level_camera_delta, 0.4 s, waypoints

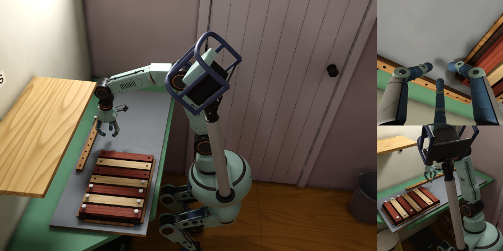R -302 1171 1283, 2 100 -1, -5 -1 -100, 36, tips 0 -26 146, 23 13 146, -23 13 147. Base. Camera 1262, 4 65 76, 100 -6 0

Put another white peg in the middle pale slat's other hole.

R411508633501472502499t500500500i500500500m500500500 B500500500
